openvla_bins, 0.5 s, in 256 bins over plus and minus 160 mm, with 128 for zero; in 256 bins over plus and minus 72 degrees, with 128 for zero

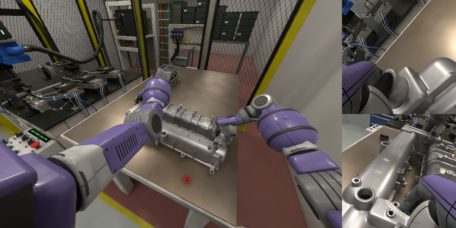R 222 118 538, -15 91 39, -86 -31 40, 33, tips 11 11 124, 20 58 123, 4 59 122, -12 60 120. L -150 -40 704, -10 88 47, 87 30 -38, 57, tips 17 -19 124, 21 -91 125, 4 -92 126, -12 -92 122. Base. Head 26 39. Camera 1404, 0 -78 -63

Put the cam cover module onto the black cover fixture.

128 127 128 128 128 128 47 128 128 128 128 128 128 128 128 128 128 128 128 129 127 126 128 128 128 113 128 128 128 128 128 128 128 128 128 128 128 128 128 128 128 128 128
